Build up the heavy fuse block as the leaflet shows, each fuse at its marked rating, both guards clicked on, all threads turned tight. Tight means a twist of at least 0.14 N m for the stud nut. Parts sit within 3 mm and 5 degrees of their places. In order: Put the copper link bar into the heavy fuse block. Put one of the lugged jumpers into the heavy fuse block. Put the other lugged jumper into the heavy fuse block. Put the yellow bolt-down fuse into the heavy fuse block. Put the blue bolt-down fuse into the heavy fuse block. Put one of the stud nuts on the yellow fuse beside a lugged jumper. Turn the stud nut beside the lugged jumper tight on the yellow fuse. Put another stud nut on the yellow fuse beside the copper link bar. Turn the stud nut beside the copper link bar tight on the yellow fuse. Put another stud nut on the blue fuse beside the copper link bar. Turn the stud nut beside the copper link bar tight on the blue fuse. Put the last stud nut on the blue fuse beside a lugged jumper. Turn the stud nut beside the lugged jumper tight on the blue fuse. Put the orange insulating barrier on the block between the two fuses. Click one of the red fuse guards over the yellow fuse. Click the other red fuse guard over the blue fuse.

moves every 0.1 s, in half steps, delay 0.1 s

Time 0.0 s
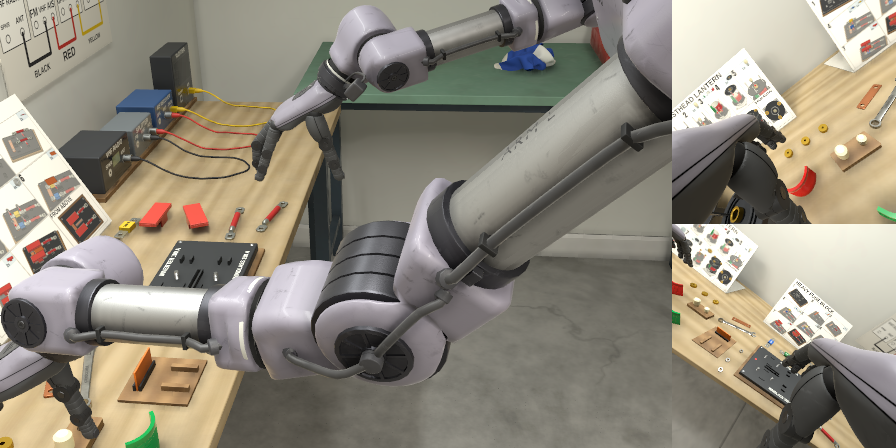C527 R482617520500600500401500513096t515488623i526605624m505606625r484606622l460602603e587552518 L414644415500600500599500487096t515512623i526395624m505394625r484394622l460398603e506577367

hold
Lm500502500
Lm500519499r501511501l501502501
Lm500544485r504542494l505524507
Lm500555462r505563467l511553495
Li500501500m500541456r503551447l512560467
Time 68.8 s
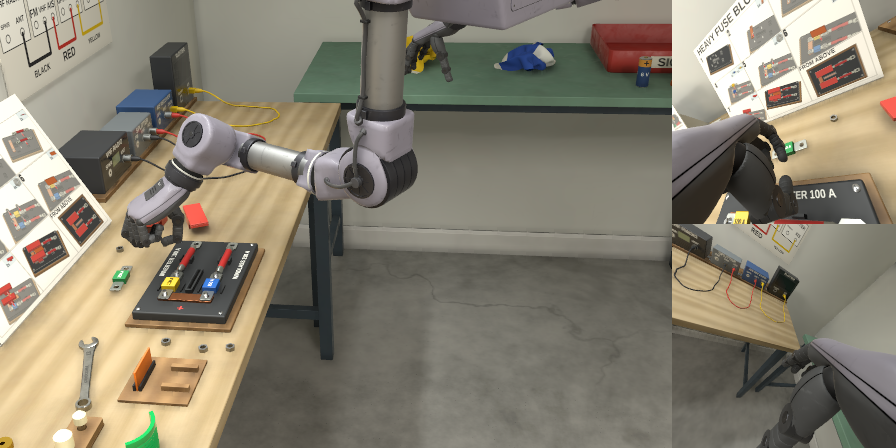C527 R549636706500600500422500563096t515488623i526605624m505606625r484606622l460602603e638571650 L414665552500600500595500530010t516471608i522437609m505457574r489460566l473462560e508615518

L409500585500484500500
L427518568500488500500
L454534542500492500500
L480534519
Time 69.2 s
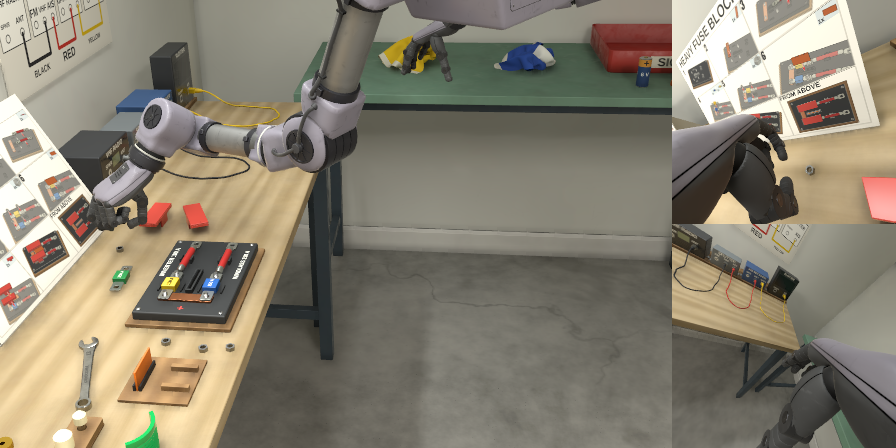C527 R549636707500600500422500563096t515488623i526605624m505606625r484606622l460602603e638571650 L395666569500600500591500541011t516472609i522436610m505457575r489460566l473462560e488608537

L494520506
L500512500
hold
hold
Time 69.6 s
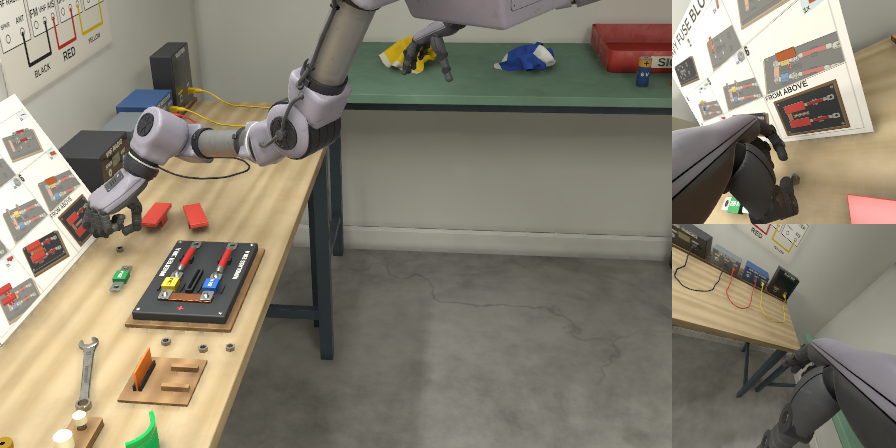C527 R549636706500600500422500563096t515488623i526605624m505606625r484606622l460602603e638571651 L393671572500600500591500542011t516472609i522436610m505457575r489460566l473462560e483606540

hold
L501502499
hold
hold
L501502499
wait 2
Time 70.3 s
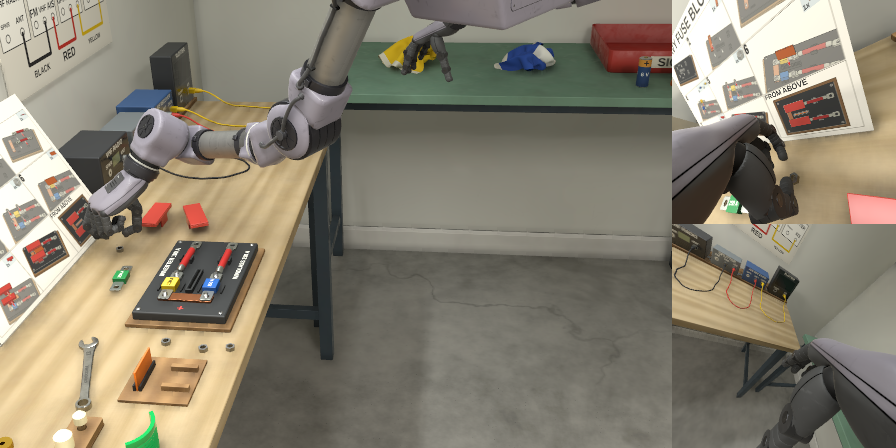C527 R549636706500600500422500563096t515488623i526605624m505606625r484606622l460602603e638571651 L393671571500600500591500542011t516472609i522436610m505457575r489460566l473462560e484606540

hold
L500512497500494500500
L501524496500488500500
L501526496500490500500
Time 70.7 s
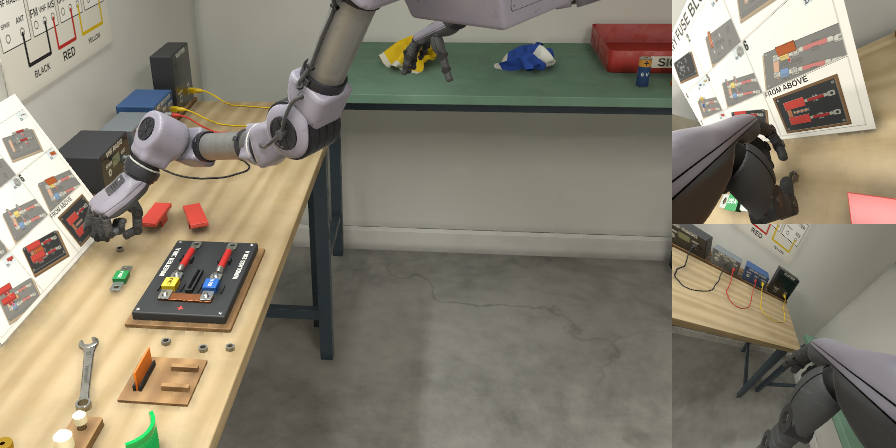C527 R549636706500600500422500563096t515488623i526605624m505606625r484606622l460602603e638571651 L393673571500600500590500544011t516472609i522436610m505457575r489460566l473462560e483606540

L501518499
L500512500500498500500
L500508500
hold
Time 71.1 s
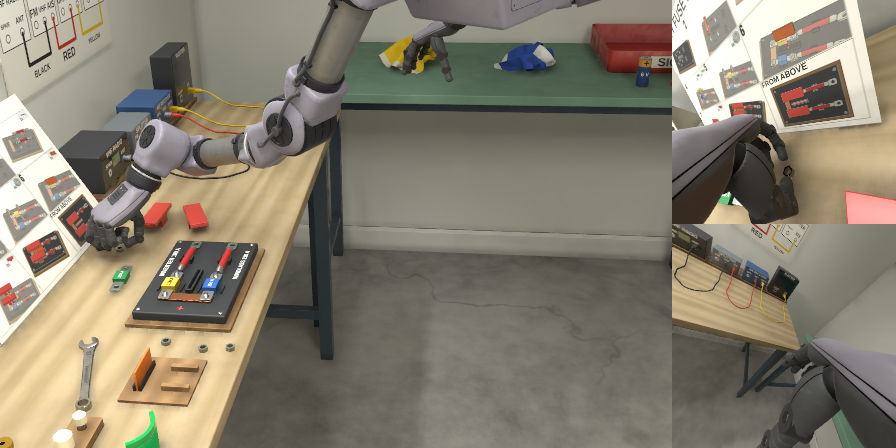C527 R549636706500600500422500563096t515488623i526605624m505606625r484606622l460602603e638571651 L393677571500600500588500548011t516472609i522436610m505457575r489460566l473462560e482605541

L500502500
hold
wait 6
Lt500496500i500504500
Lt500494500i500505500
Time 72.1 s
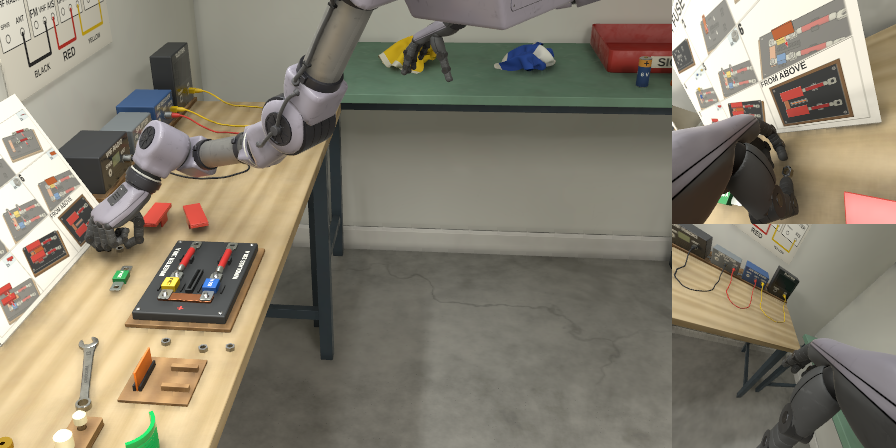C527 R549636706500600500422500563096t515488623i526605624m505606625r484606622l460602603e638571651 L393677571500600500588500548010t516472609i522436610m505457575r489460566l473462560e481605541

Li500505500
Li500505500
Lt500498500i500505500
Li500505500
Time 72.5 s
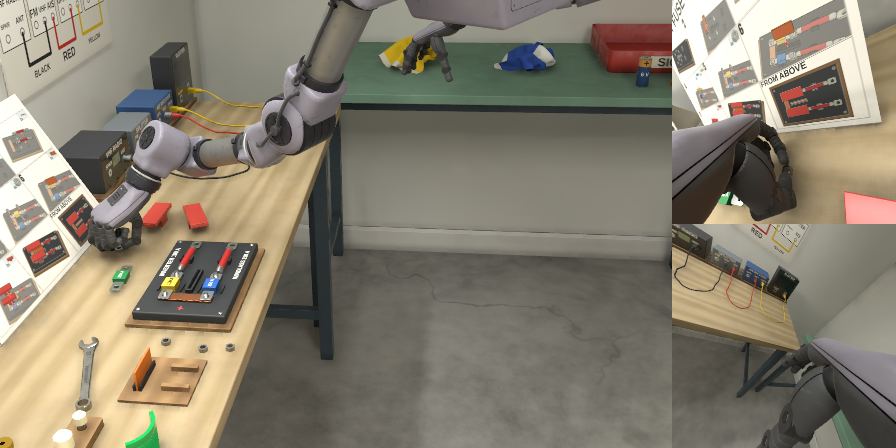C527 R549636706500600500422500563096t515488623i526605624m505606625r484606622l460602603e638571651 L393677571500600500588500548001t516466609i522442610m505457575r489460566l473462560e481605541

Lt500501499i500501499
Lt501498498i500503498m500500498r500500498l500500499
Lt501496497i500503497m500500497r500500497l500500497
Lt501495498i500505498m500500497r500500497
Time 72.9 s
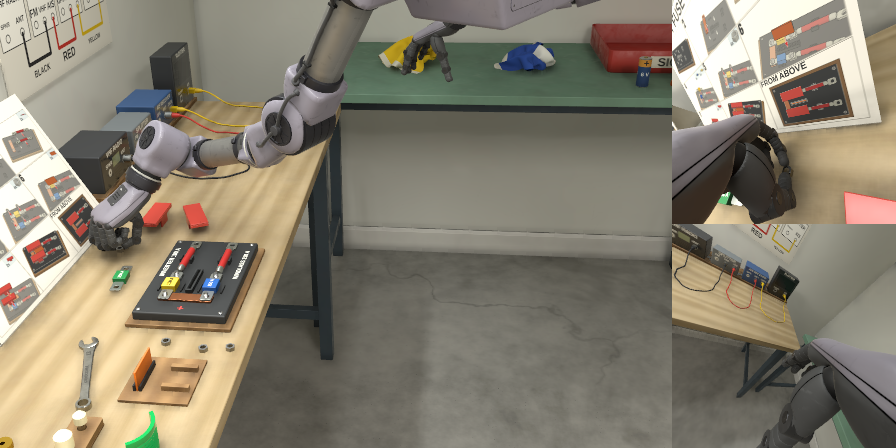C527 R549636706500600500422500563096t515488623i526605624m505606625r484606622l460602603e638571651 L393677571500600500588500548001t516467608i522444610m505457574r489460565l473462559e481605541

Lt501494498m500500497r500500497
Lm500500497r500500497l500500498
Lm500500497r500500497l500500498
Li500505497m500500497r500500497l500500498
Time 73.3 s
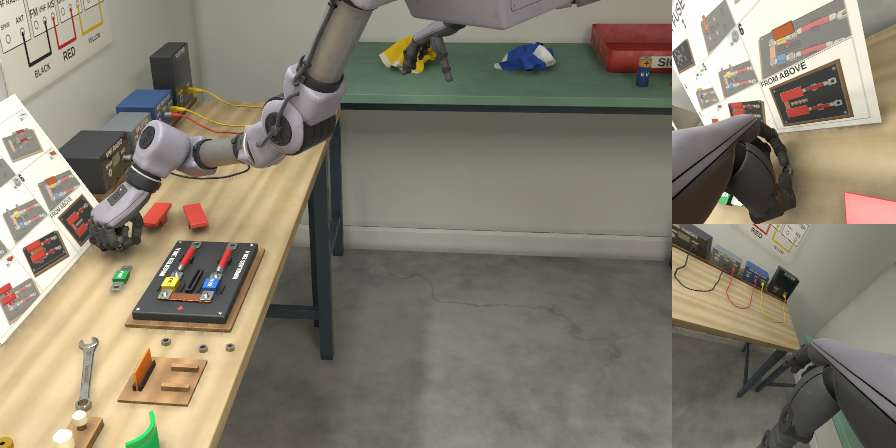C527 R549636706500600500422500563096t515488623i526605624m505606625r484606622l460602603e638571651 L393677571500600500588500548001t516466609i522444610m505456570r489460562l473462556e481605541

Lm500500497r500499497l500500498
hold
Lm500500497r500499498l500499498
L500494500
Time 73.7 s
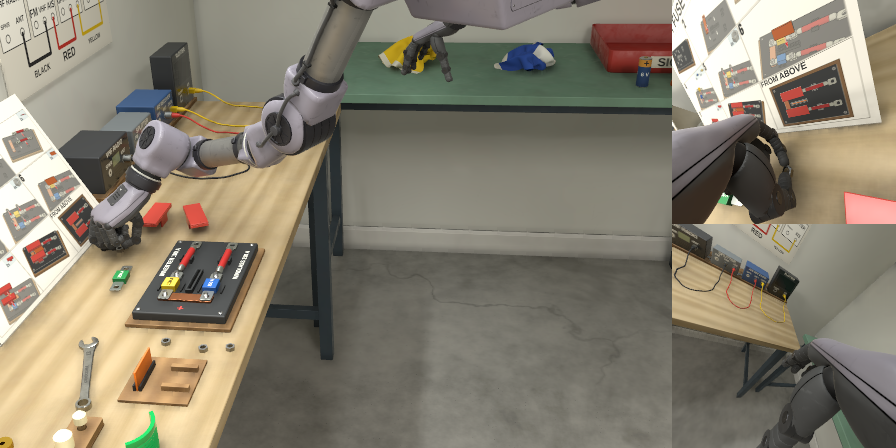C527 R549636706500600500422500563096t515488623i526605624m505606625r484606622l460602603e638571651 L393677571500600500588500548001t516466609i522444610m505456566r488459558l473462554e481605541

L500484500m500499497r500499498l500499498
L500462500
L500436500
L500436500r500499499l500499499
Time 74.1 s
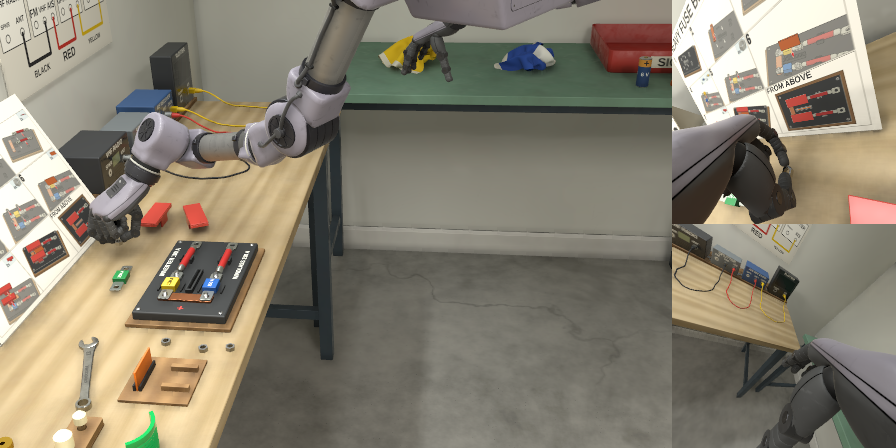C527 R549636706500600500422500563096t515488623i526605624m505606625r484606622l460602603e638571651 L393672571500600500588500548001t516466609i522444610m505455563r488458556l473461552e483605541

L500462500
hold
hold
hold
hold
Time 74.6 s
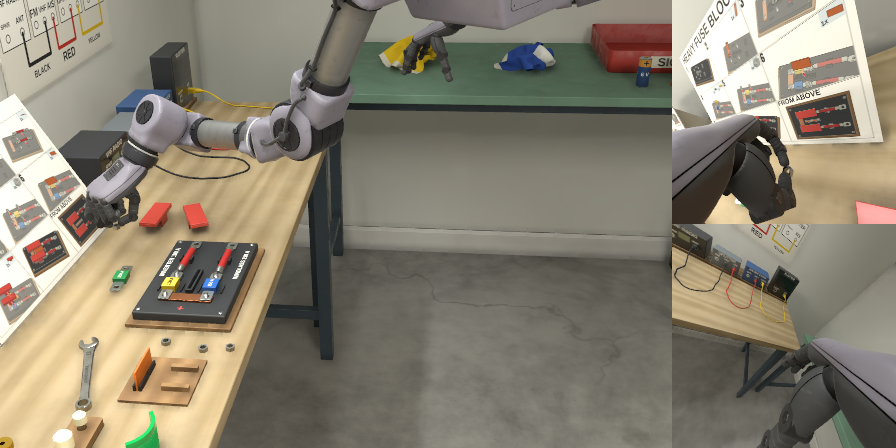C527 R549636706500600500422500563096t515488623i526605624m505606625r484606622l460602603e638571651 L393665571500600500588500548001t516466609i522444610m505455563r488457555l472460551e484606540

hold
R500494500e500494500 L499502501e497492500
R500484500e500486500 Le496484501
R500478500e500478500 L500500500e496476501
R500480500e499482499 Le497478500
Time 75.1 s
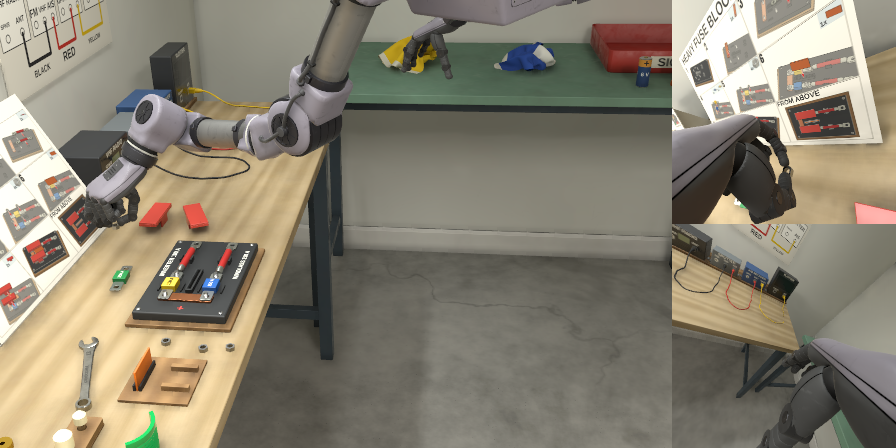C527 R549634706500600500422500563096t515488623i526605624m505606625r484606622l460602603e638569651 L393665571500600500588500548001t516466609i522444610m505455563r488457555l472460551e484605540

Re497488497 L500500497
R500496500
L500500500
hold
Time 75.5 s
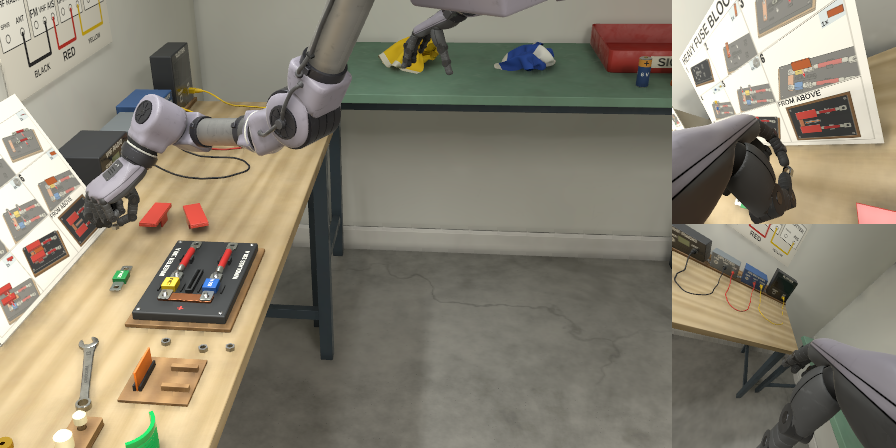C527 R549632706500600500422500563096t515488623i526605624m505606625r484606622l460602603e638567650 L393665571500600500588500548001t516466609i522444610m505455563r488457555l472460551e483602540

hold
hold
B497499506
B491496521
B484492539
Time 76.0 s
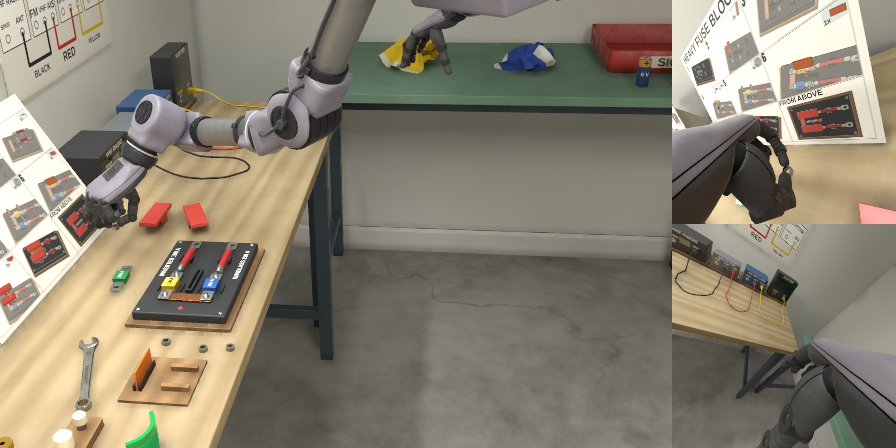C527 R548632706500600500421500562096t515488623i526605624m505606625r484606622l460602603e638567651 L393665569500600500587500549001t516466609i522444610m505455563r488457555l472460551e484602540

B480489549
B481490547
B487493531
hold
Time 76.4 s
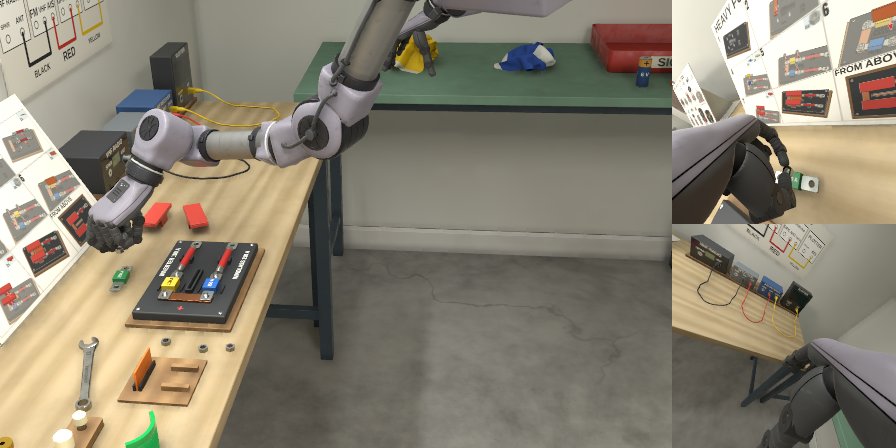C527 R537632702500600500414500551096t515488623i526605624m505606625r484606622l460602603e633567659 L401665546500600500580500559001t516466609i522444610m505455563r488457555l472460551e494602530

hold
hold
hold
hold
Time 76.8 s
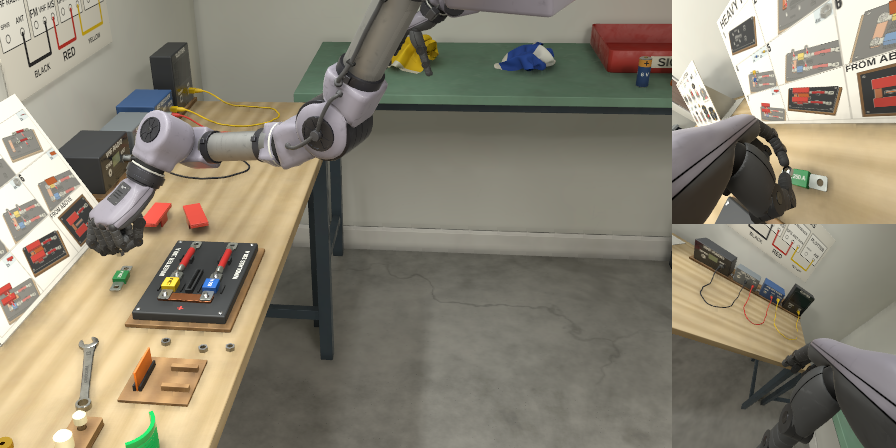C527 R536632702500600500414500550096t515488623i526605624m505606625r484606622l460602603e632567660 L401665545500600500580500560001t516466609i522444610m505455563r488457555l472460551e496602528

hold
L514492495500474500500
L531486489500448500500
L543486487500428500500
L547492485500420500500
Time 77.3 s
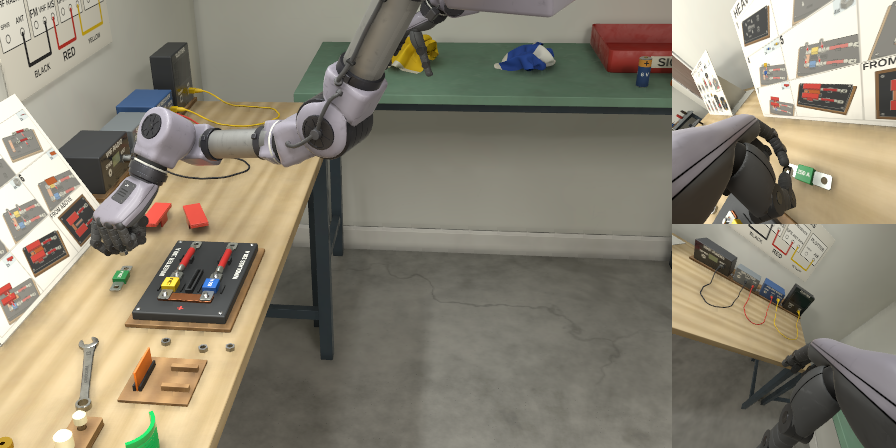C527 R536632702500600500414500550096t515488623i526605624m505606625r484606622l460602603e632567660 L404664544500600500568500573001t516466609i522444610m505455563r488457555l472460551e496601530

L547494482500416500500
L550494483499414499500
L548492484499416499500
L548494484499416499500
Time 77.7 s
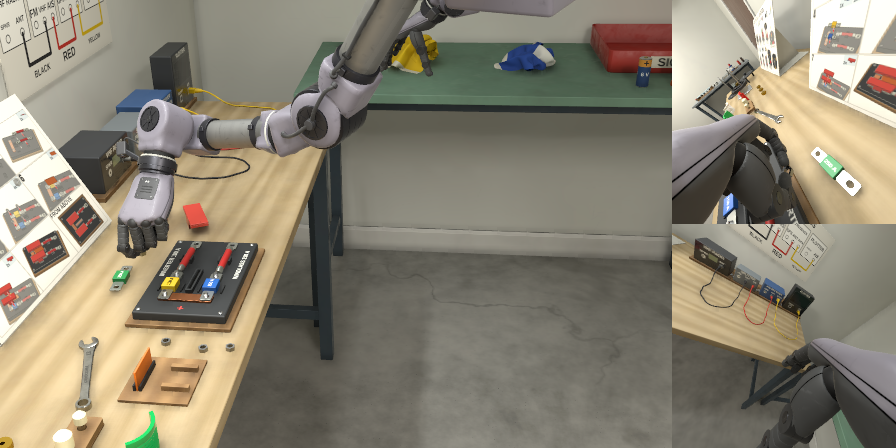C527 R536632702500600500414500550096t515488623i526605624m505606625r484606622l460602603e632567660 L414662541499600501518499598001t516466609i522444610m505455563r488457555l472460551e493599534

L548494481500416497500
L547496482500418497500
L538506485499430499500
L530518491499446499500
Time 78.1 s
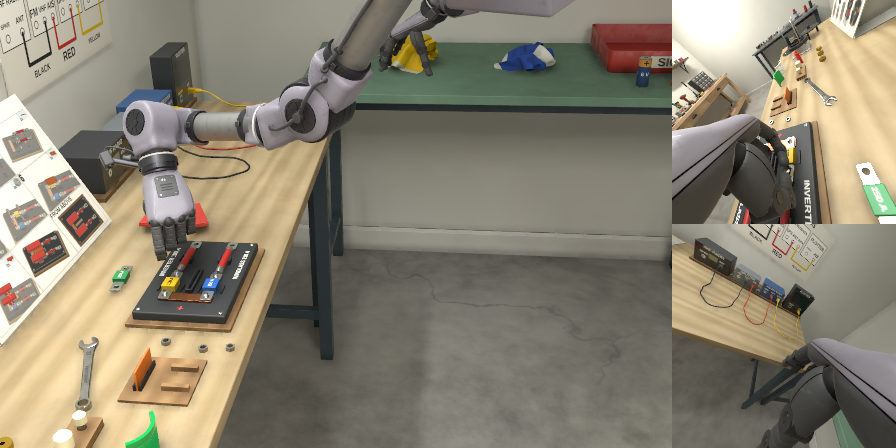C527 R536632702500600500414500550096t515488623i526605624m505606625r484606622l460602603e632567660 L424661537499600500460499592001t516466609i522444610m505455563r488457555l472460551e489596534

L519518493501470499500
L506512497501490499500
L501508499
L499506501
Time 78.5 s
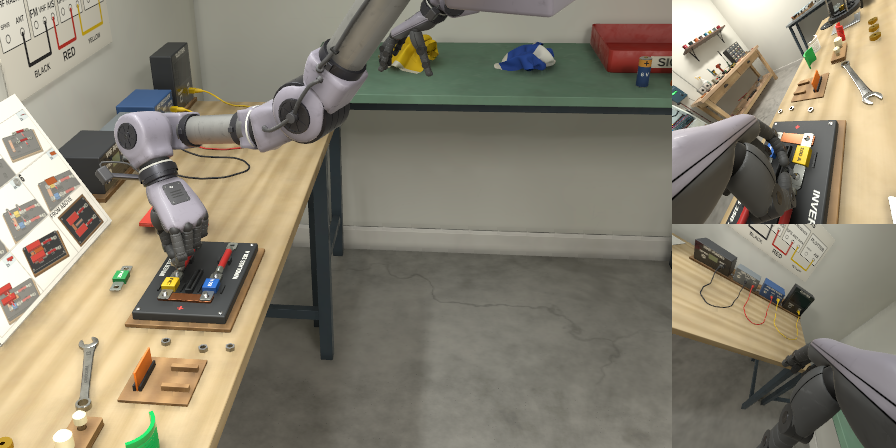C527 R536632702500600500414500550096t515488623i526605624m505606625r484606622l460602603e632567660 L428664536500600500438500579001t516466609i522444610m505455563r488457555l472460551e487596532

L500504500
hold
hold
hold
hold
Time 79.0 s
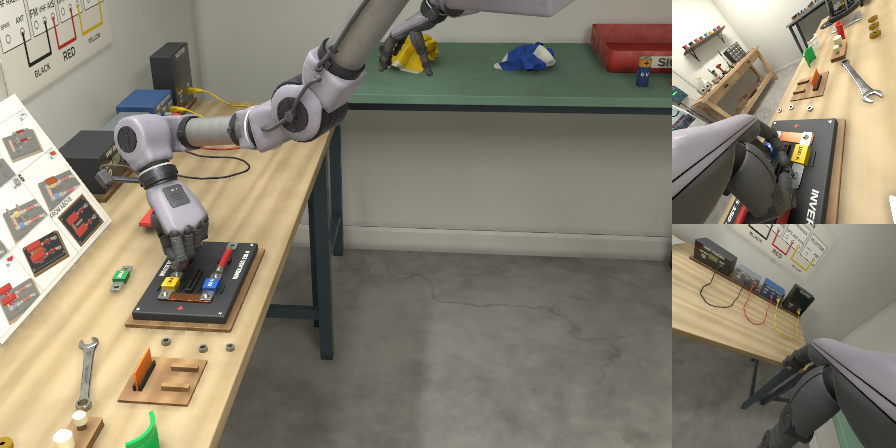C527 R536632702500600500414500550096t515488623i526605624m505606625r484606622l460602603e632567660 L428665536500600500439500579001t516466609i522444610m505455563r488457555l472460551e486596532

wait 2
L500506500
L500510500
L500510500
L500508500
L500508500
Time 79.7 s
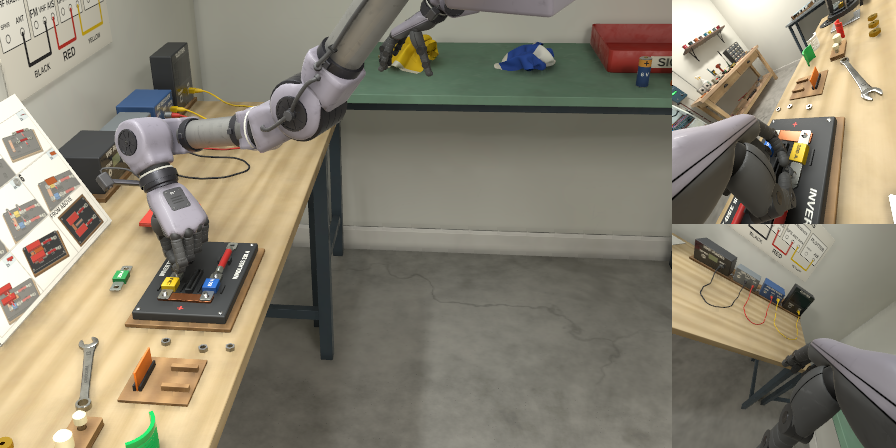C527 R536632702500600500414500550096t515488623i526605624m505606625r484606622l460602603e632567660 L428667536500600500439500579001t516466609i522444610m505455563r488457555l472460551e486595533

L500508500
L500506500
Lt500495498
hold
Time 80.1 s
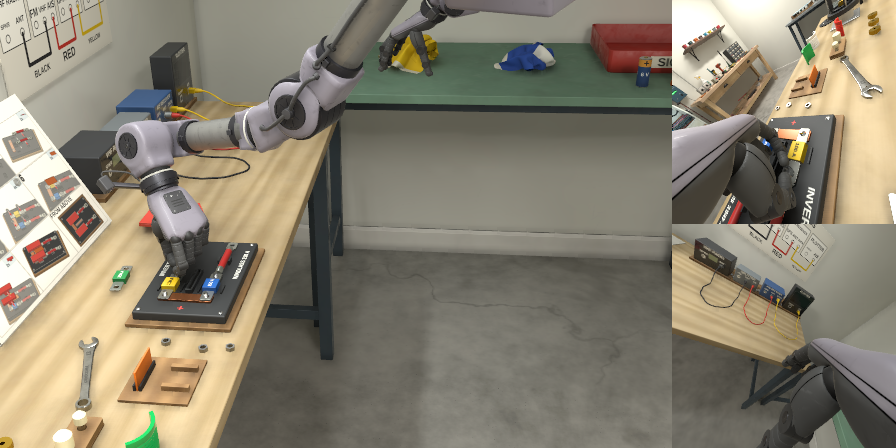C527 R536632702500600500414500550096t515488623i526605624m505606625r484606622l460602603e632567660 L428668536500600500439500579001t516466609i522444610m505455563r488457555l472460551e485595533

hold
L500502497500548500500t501493497i499508495
L500504497500594500500t501492497i499509495
L503504497500620500500
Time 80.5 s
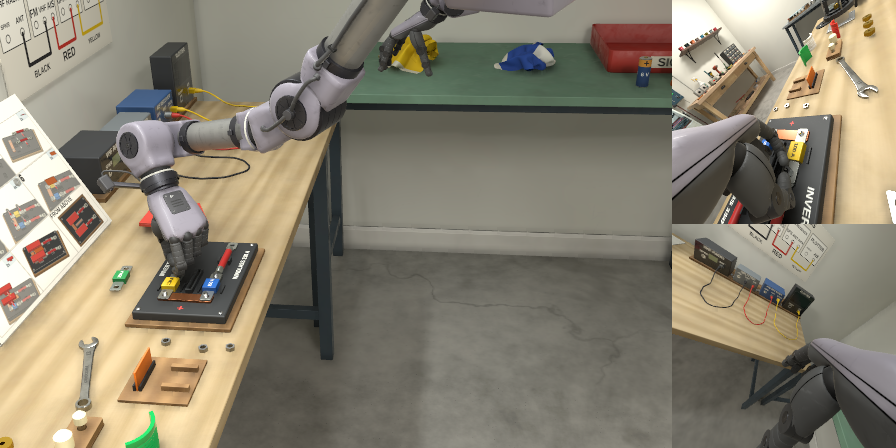C527 R536632702500600500414500550096t515488623i526605624m505606625r484606622l460602603e632567660 L428668535500600500448500585001t514466608i522444610m505455563r488457555l472460551e488597533

L500504497500624500500
L500504497499626501500
L500504497499628501500
L500504497499630501500
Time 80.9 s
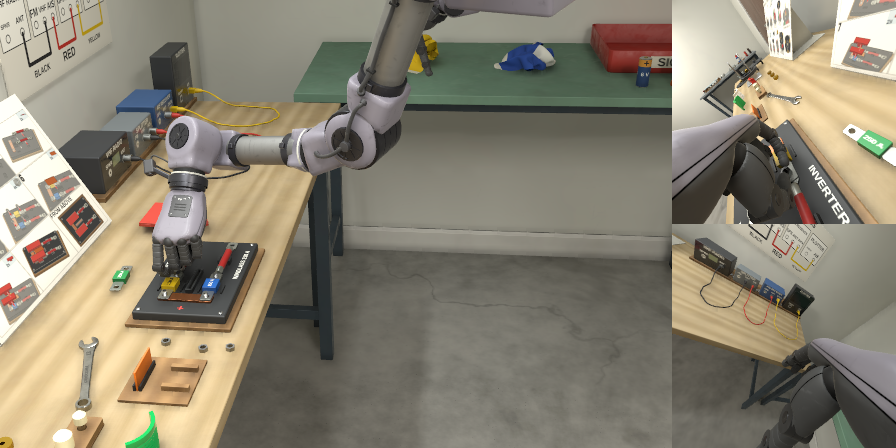C527 R536632702500600500414500550096t515488623i526605624m505606625r484606622l460602603e632567660 L427668535500600501530499595001t514466609i522444610m505455563r488457555l472460551e509606527

L499504496500630500500
L497504497500628500500
L497504497499626501500
L499504499500626503500
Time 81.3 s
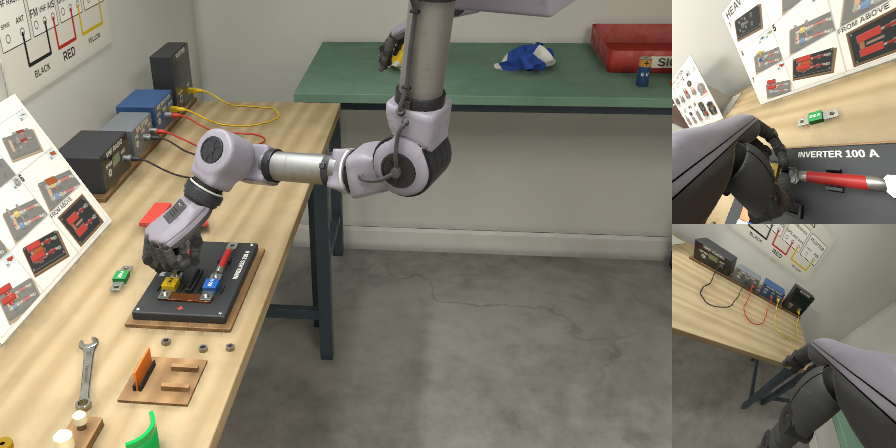C527 R536632702500600500414500550096t515488623i526605624m505606625r484606622l460602603e632566660 L427668535501600500593499536002t514467609i522445610m505455563r488457555l472460551e524611513

L499504499501622501500
L497504500500622500500
L497504500500624500500
L499504501501628499500
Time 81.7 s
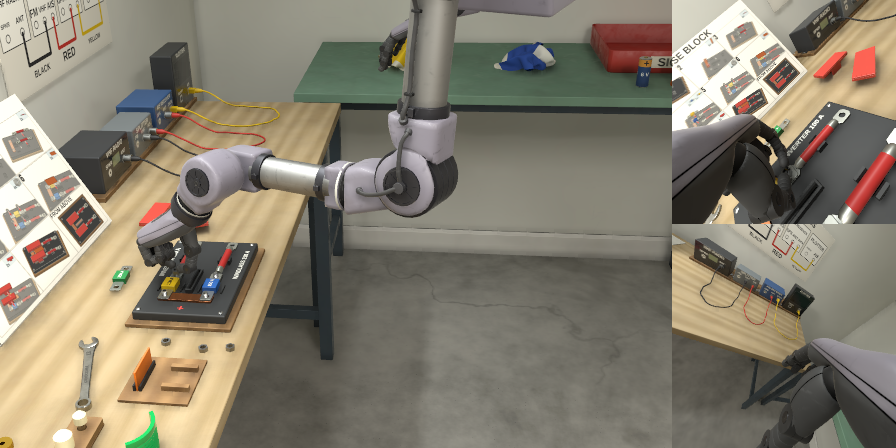C527 R536632702500600500414500550096t515488623i526605624m505606625r484606622l460602603e632566660 L426668536500600499588499452002t515467608i522445609m505455563r488457555l472460551e522610495

L499504501501628499500
L499504501501626499500
L501502501503630497500
L501502501503626497500
